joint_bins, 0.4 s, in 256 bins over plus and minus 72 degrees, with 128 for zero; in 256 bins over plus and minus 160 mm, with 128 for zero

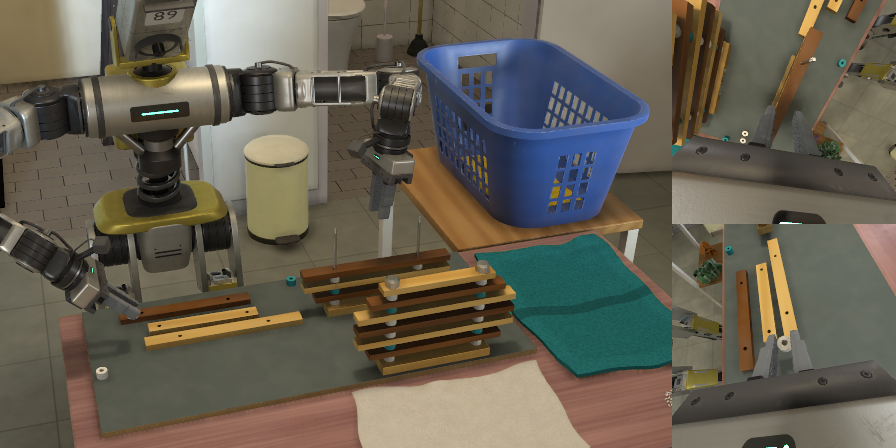R joints 86 55 -101 99 -53 48 -66, 449 -122 96, 1 72 -70, 100 -1 0, 19. L joints 102 65 -86 90 -78 100 -53, 454 351 232, 2 -14 -99, -98 -17 0, 25. Torso joints 438. Base. Camera 1993 -219 1112, -83 26 -49, 30 95 1

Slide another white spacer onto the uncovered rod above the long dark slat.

139 107 123 131 121 116 155 29 128 128 131 94 128 131 109 58 130 128 128 128
